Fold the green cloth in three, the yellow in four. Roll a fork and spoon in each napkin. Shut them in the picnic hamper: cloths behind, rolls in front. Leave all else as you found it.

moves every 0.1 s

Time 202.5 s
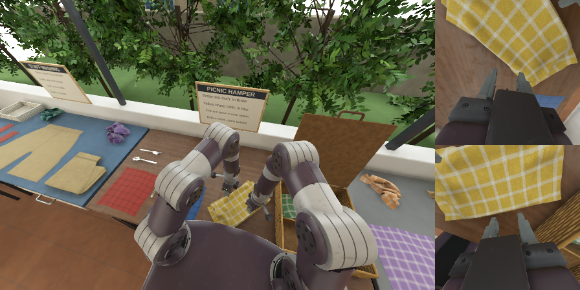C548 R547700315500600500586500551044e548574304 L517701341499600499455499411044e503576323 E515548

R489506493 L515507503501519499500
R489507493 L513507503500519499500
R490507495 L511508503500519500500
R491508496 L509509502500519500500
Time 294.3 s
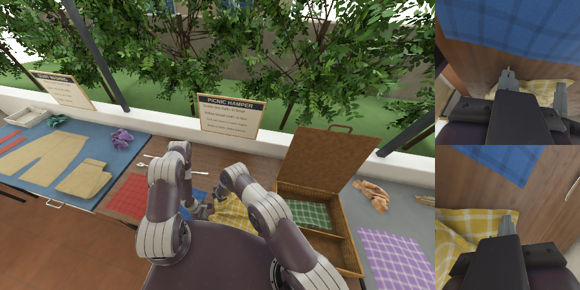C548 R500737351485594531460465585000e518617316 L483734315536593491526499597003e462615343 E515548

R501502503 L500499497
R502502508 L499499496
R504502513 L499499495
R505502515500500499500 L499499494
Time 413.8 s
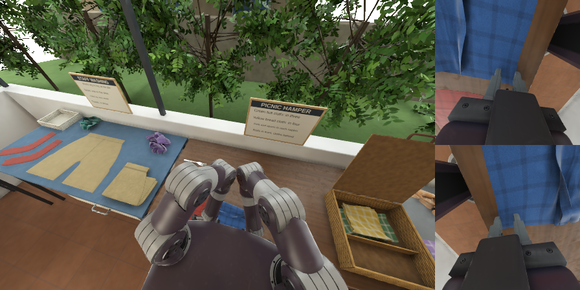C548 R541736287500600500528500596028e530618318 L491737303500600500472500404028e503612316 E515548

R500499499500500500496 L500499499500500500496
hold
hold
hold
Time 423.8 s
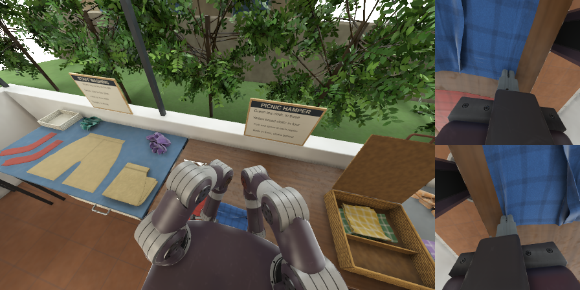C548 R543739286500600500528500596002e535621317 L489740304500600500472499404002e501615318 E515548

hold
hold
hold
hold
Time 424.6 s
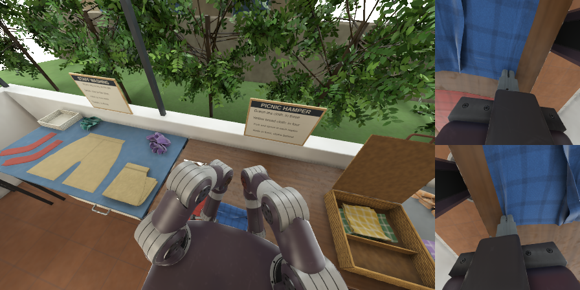C548 R543739286500600500528500596002e535621317 L489740304500600500472499404002e501615318 E515548

hold
hold
hold
hold
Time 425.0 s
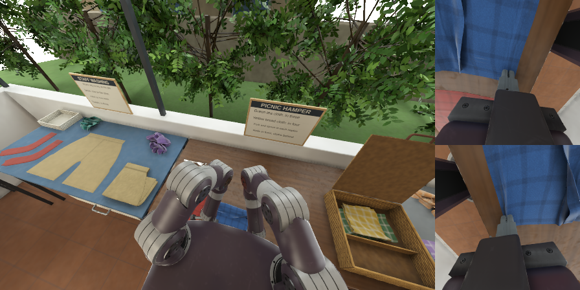C548 R543739286500600500528500596002e535621317 L489740304500600500472499404002e501615318 E515548

hold
hold
hold
hold
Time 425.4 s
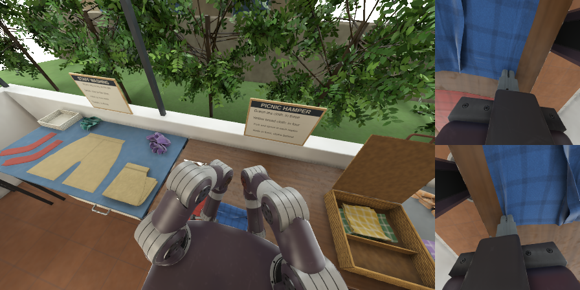C548 R543739286500600500528500596002e535621317 L489740304500600500472499404002e501615318 E515548

hold
hold
hold
hold
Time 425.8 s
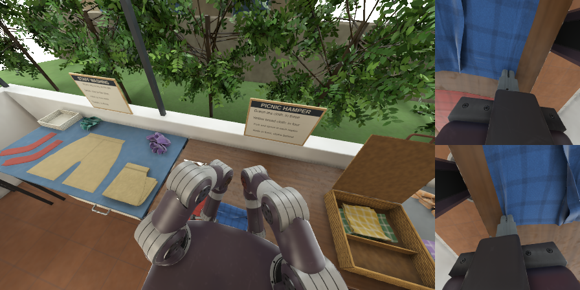C548 R543739286500600500528500596002e535621317 L489740304500600500472499404002e501615318 E515548

hold
hold
hold
hold
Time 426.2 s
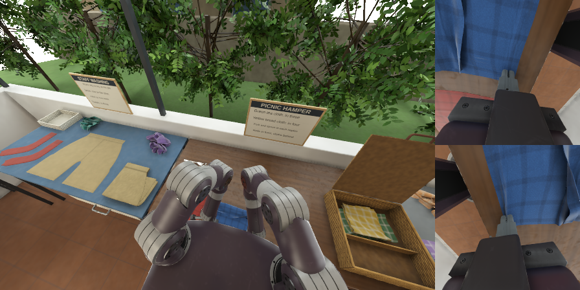C548 R543739286500600500528500596002e535621317 L489740304500600500472499404002e501615318 E515548

hold
hold
hold
hold
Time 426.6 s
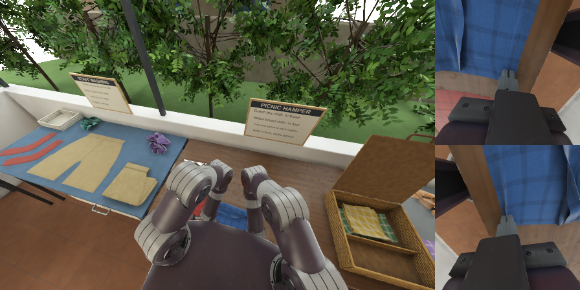C548 R543739286500600500528500596002e535621317 L489740304500600500472499404002e501615318 E515548

hold
R500500500 L500500499
R500498500 L500498500
R501494501 L500495500
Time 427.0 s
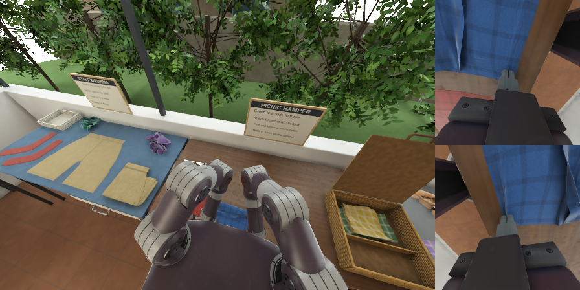C548 R543739286500600500528501596002e535620317 L489740304500600500472499404002e501615318 E515548

R501489501 L500490501
R502482503 L500483503501500500500
R503477506 L501477506
R504473512 L503473510
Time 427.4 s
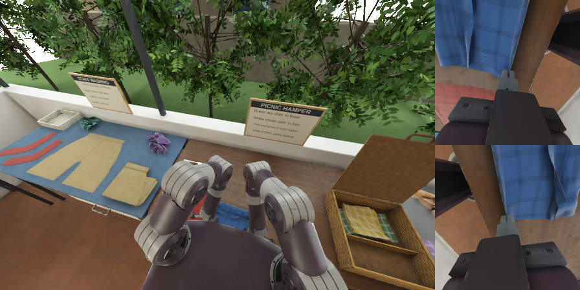C548 R544732288499600500528500596002e537613317 L489734306500600500472500404002e500608318 E515548

R505471518 L505471515
R507474524 L506474521
R508479528 L507478525
R509485533 L508484529
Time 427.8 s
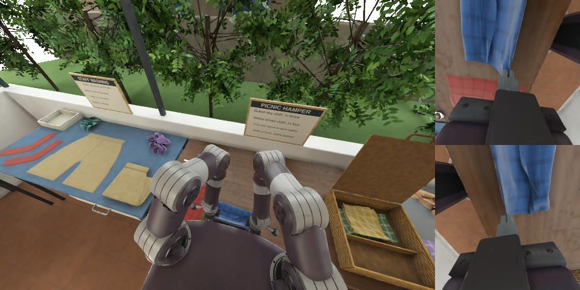C548 R547722298499600500527500596002e544599319 L492723314500600500472500404002e497596321 E515548

R510490535 L509490531
R510498536 L510498533
R510504535 L510504532
R509509531501501499500 L508509529
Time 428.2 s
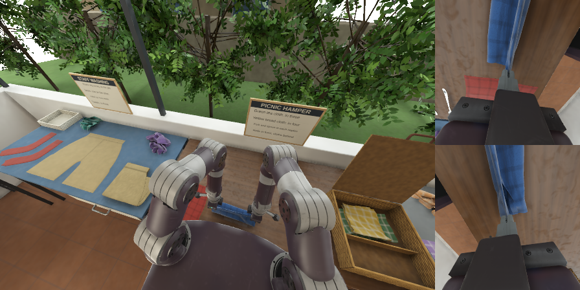C548 R551720313500600499527501596002e550594320 L496722328500600500472500404002e495594325 E515548

R507511527 L507511524e502513515
R505513521501500500500 L505513518
R504513515 L503513513
R503510509 L502510508
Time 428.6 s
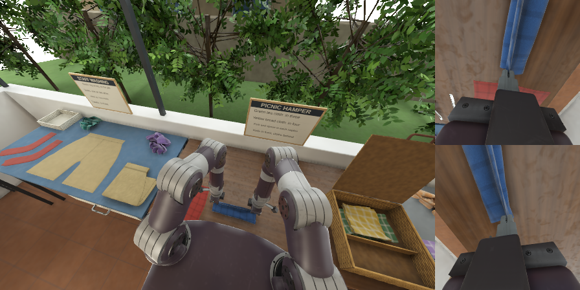C548 R553726322500600500528500596002e553599321 L498727336500600500472500404002e495600330 E515548

R502507505 L502506504
L501503501
hold
hold
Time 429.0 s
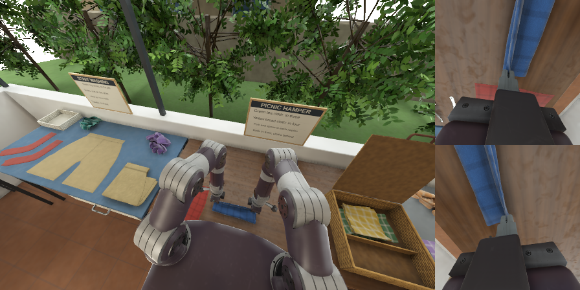C548 R554728324500600500528500596002e554601322 L499729338500600500472500404002e495602330 E515548

hold
R500502502 L500501502
R501504505 L501504504
R503507508 L503508508
R504510511 L504510511
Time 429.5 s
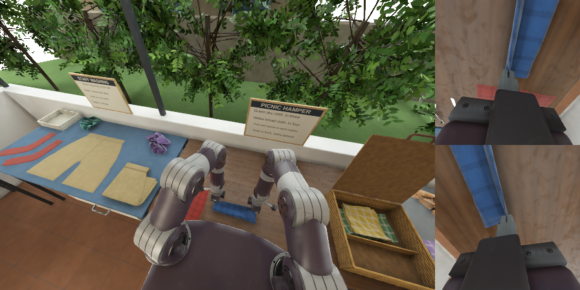C548 R555729326500600500528500596002e554603323 L500731340500600500472500404002e495604332 E515548

R504513512e502508503 L504512513e502514509
R503514512 L503514513
R503513510 L502513511
R502509508 L502509508
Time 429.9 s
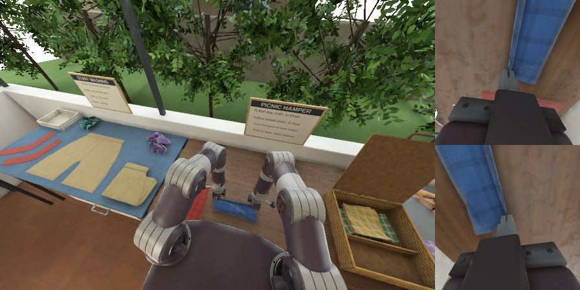C548 R556735331500600500528500596002e555608323 L501736345500600500472500404002e496609334 E515548

R501506504 L501506504
R501504501 L501503502
R500501501
L500500500
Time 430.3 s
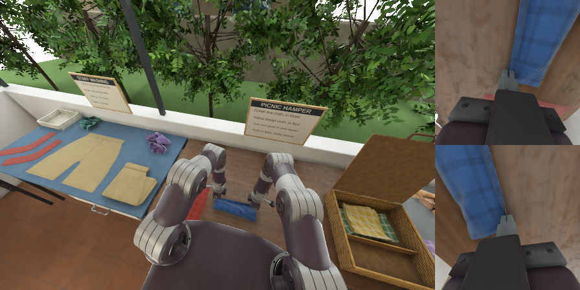C548 R557737333500600500528500596002e556611324 L501738347500600500472500404002e496611335 E515548

hold
hold
R501500502 L500500502
R502501504 L501501505
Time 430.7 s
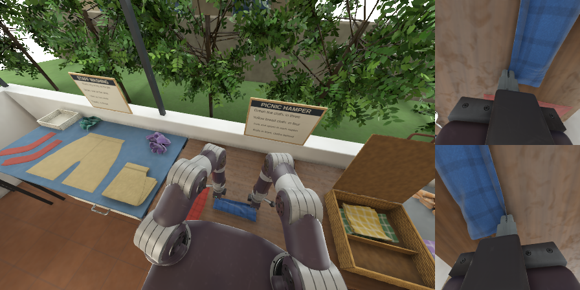C548 R557737333500600500528500596002e556611324 L501738347500600500472500404002e496612335 E515548

R502501505 L502501506
R501501504500500500511 L502501505500500500511
R500501502
L500500500
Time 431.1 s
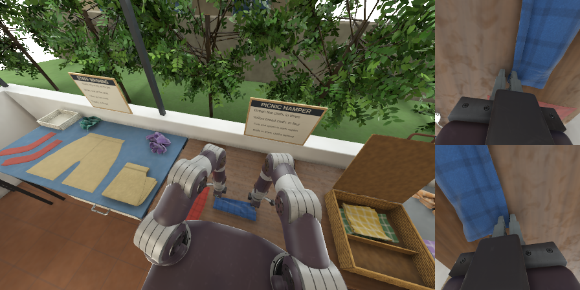C548 R557738335500600500528500596013e557612325 L502739349500600500472500404013e495613335 E515548

hold
R500499499
R500499501 L500500501
R501500503 L501500503
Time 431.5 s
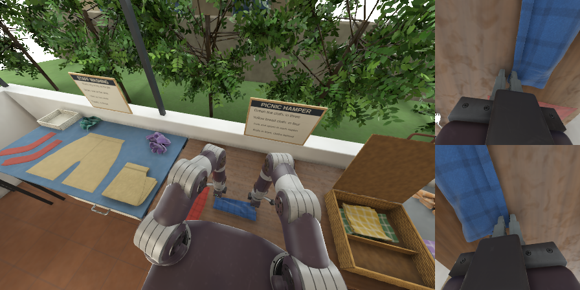C548 R557738335500600500528500596013e557612325 L502739350500600500472500404013e495613336 E515548

R502500505 L502499506
R502499508 L502499508
R502499509 L502499509
R503499510 L503499510
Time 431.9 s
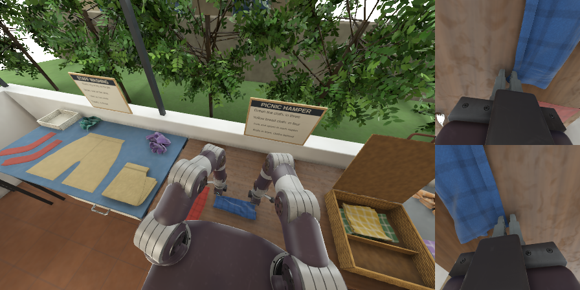C548 R558738339500600500528500596013e557612326 L503739353500600500472500404013e495614336 E515548

R503499511 L504499511
R503499512 L503499512
R504499512 L503499512
R504498511 L503498512
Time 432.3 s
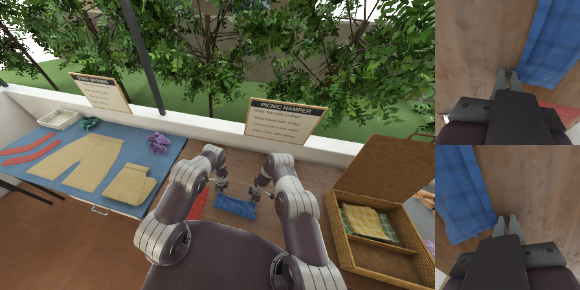C548 R560738344500600500528500596013e558613326 L505739359500600500472500404013e495615337 E515548

R503494510 L503494510
R502488509 L503488509
R501481504 L501481504
R500476500 L500476499
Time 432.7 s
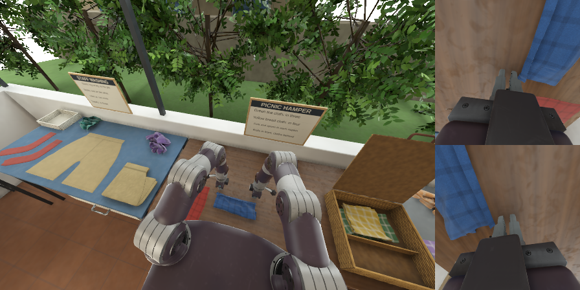C548 R561732347500600500528500596013e559610325 L506733362500600500472500404013e495612337 E515548

R499476497 L499477496
R498481495 L499481495
R499489497 L499489496
hold
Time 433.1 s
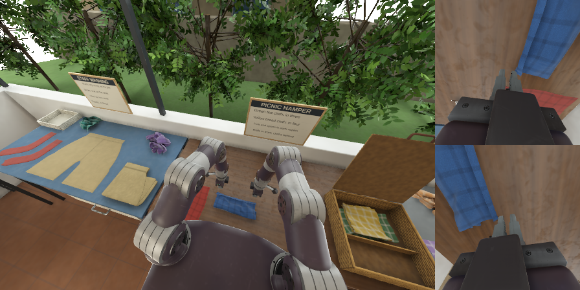C548 R561726346500600500528499596013e559602325 L506727361500600500472500404013e494604337 E515548

R500499499
hold
hold
B503506500
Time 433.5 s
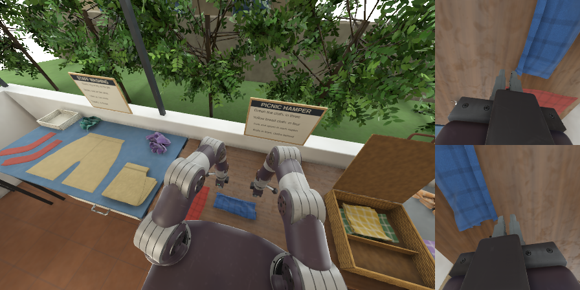C548 R560726346500600500528500596013e559602325 L505727360500600500472500404013e494604337 E515548

B508517500
B514530500
B518541500
B522550500
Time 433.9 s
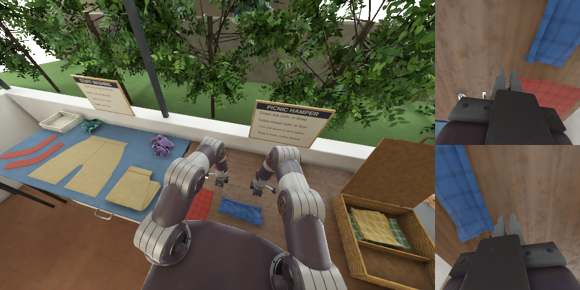C548 R559726347500600500528500596013e559602324 L504727361500600500472500404013e495605336 E515548

B525556500
B526559500
B526558500
B525555500
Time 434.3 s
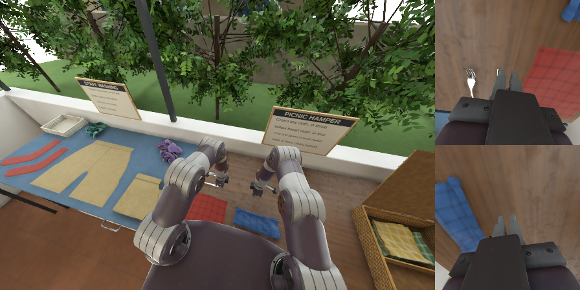C548 R561726346500600500528500596013e562602323 L506727360500600500472500404013e497604334 E515548

B522549500
B518541500
L501498498 B514530501
B508517501
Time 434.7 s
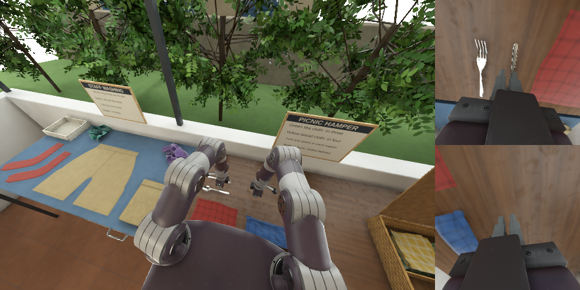C548 R562726345501600500528500596013e561602323 L507727360501600500472500404013e497604335 E515548

hold
hold
hold
hold
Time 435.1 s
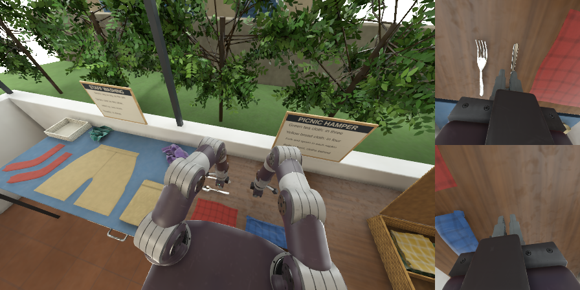C548 R560725346500600500528500596013e558602326 L505727361500600500472500404013e493604338 E515548

hold
hold
hold
hold
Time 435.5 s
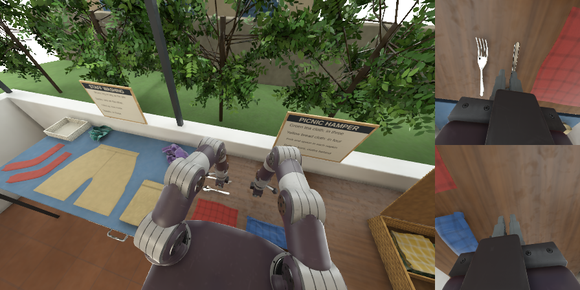C548 R561726346500600500528500596013e559602325 L506727360500600500472500404013e495604337 E515548

L496501497500499500500
L491504496500498500500
L484509495500497500500
L481512494500496500511
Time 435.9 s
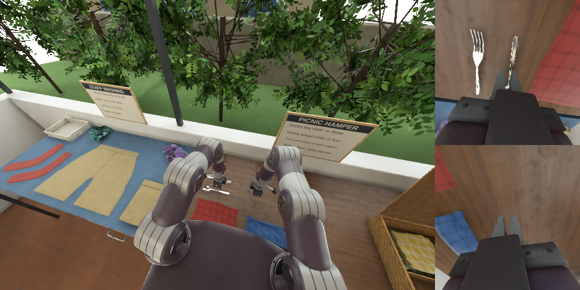C548 R560726346500600500528500596013e558602325 L501730359500600500475500403013e492605338 E515548

L483516495500496500500
L489517496501497500500
L494515498501498500500
L497512499
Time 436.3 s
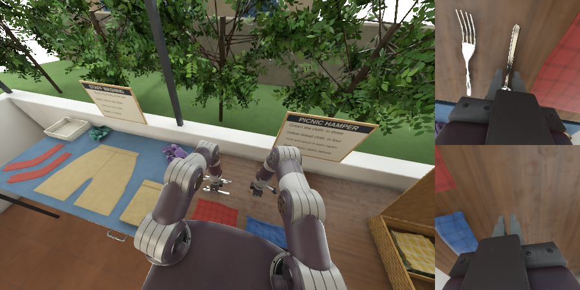C548 R561726346500600500528500596013e559602325 L497737358500600500479500402024e489611339 E515548

L499508499
L500504499
L500501499
hold
hold
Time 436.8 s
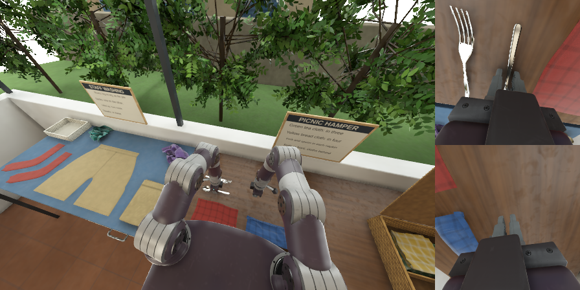C548 R561726346500600500528500596013e559602325 L496739358500600500479500402024e489614339 E515548

L500499499500500500493
hold
L500500499500500500493
hold
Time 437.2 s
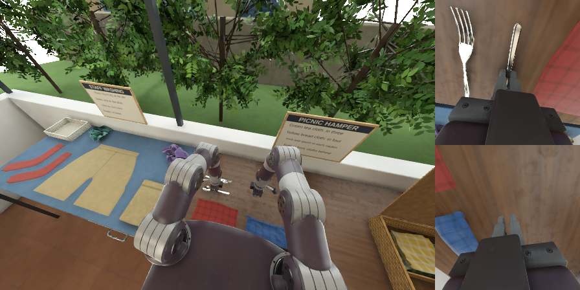C548 R561726346500600500528500596013e559602325 L496739358500600500479500402010e489614339 E515548

L499499499500500500497
hold
L500499499500500500497
hold
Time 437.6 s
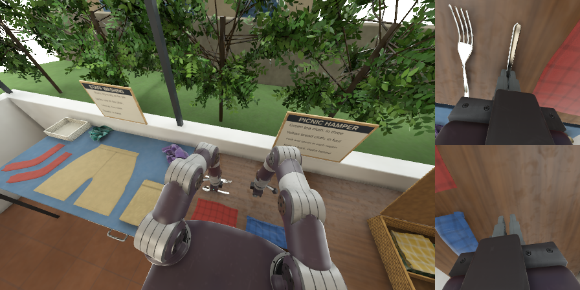C548 R561726346500600500528500596013e559602325 L496739358500600500479500402006e489614339 E515548

hold
hold
L500497499
L500494499
L500491499
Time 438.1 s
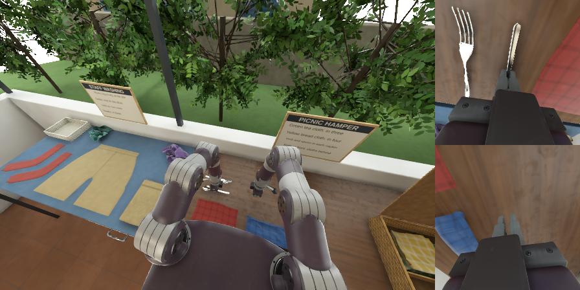C548 R561726346500600500528500596013e559602325 L496738358500600500479500402006e489613339 E515548

L499490498
L499487496
L499486492
L499484480500501500500
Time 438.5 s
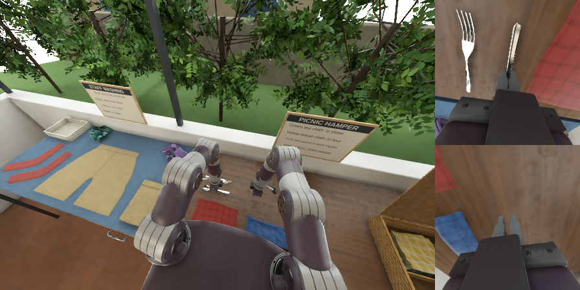C548 R561726346500600500528500596013e559602325 L496732356500600500479500402006e489608338 E515548

L498486465500502500500
L497490455500502500500
L497494450500502500500
L496498448500503500500
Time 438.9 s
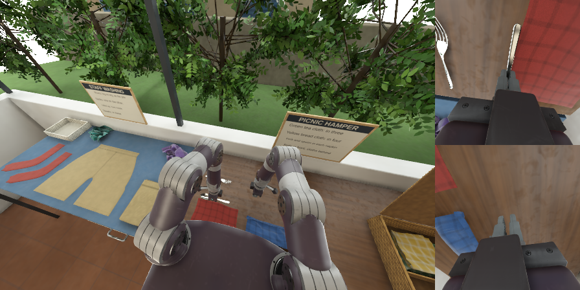C548 R561726346500600500528500596013e559602325 L495729337500600501476501403006e493601333 E515548

L496501448499503500500
L496502452499503500500
L496503459499503500500
L497506467
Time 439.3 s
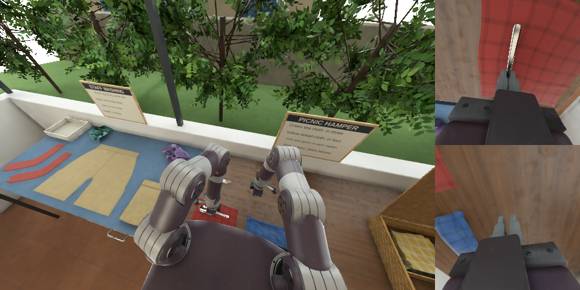C548 R561726346500600500528500596013e559602325 L493730319500600500472500404006e498603327 E515548

L498509475
L498510482
L498509488
L499507493
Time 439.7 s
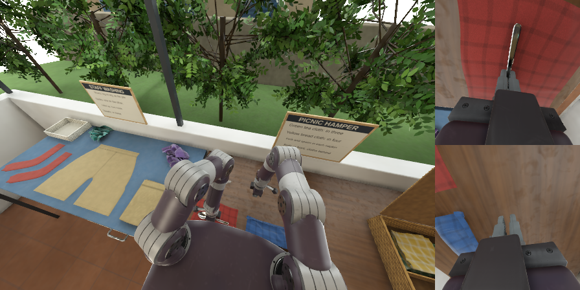C548 R561726346500600500528500596013e559602325 L493734312500600500472500404006e502608324 E515548

L500505496
hold
hold
hold
L500502499
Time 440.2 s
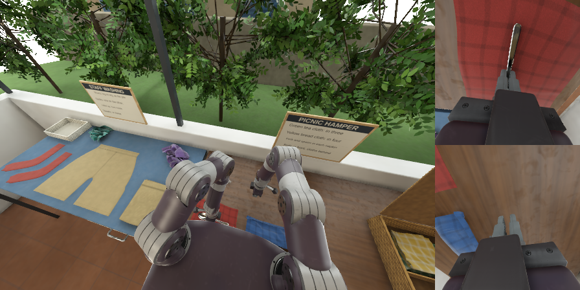C548 R561726346500600500528500596013e559602325 L493735312500600500472500404006e502609323 E515548

L500506499
L500507499
L500505500
L499503499
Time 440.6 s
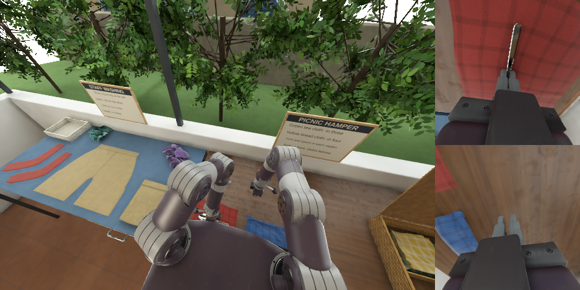C548 R561726346500600500528500596013e559602325 L493738312500600500472499404006e502612323 E515548

L499501500501500500507
L500500499
hold
hold
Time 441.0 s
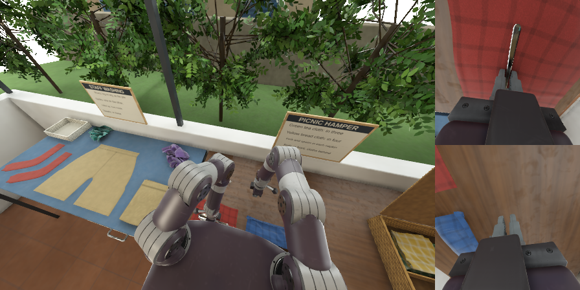C548 R561726346500600500528500596013e559602325 L493739312500600500472500404013e503613323 E515548

L500499500500500500506
hold
hold
hold
L499498499
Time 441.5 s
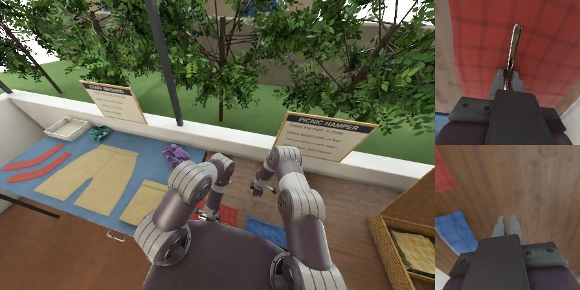C548 R561726346500600500528500596013e559602325 L493738312500600500472500404019e503613323 E515548

L499495499
L500492499
L500490499
L500488500
